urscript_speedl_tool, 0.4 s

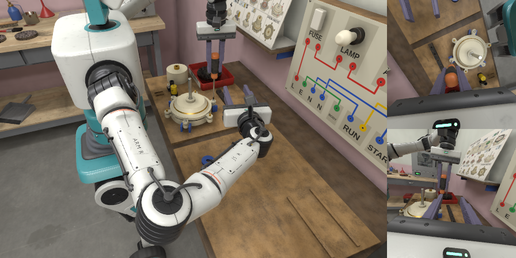R 129 440 675, -8 6 100, 100 -1 8, 56. L 69 441 828, 0 100 -1, -100 0 -8, 29. Base. Camera 649, -2 67 74, 100 2 0

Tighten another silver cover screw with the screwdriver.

speedl(in_tool([0.000, 0.000, 0.000, 0.00, 0.00, 0.00]), a=5) # right
rq_move(144) # right
speedl(in_tool([0.001, 0.001, -0.001, 0.01, 0.01, 1.97]), a=5) # left
rq_move(255) # left
set_base([0.000, 0.000, 0.000])
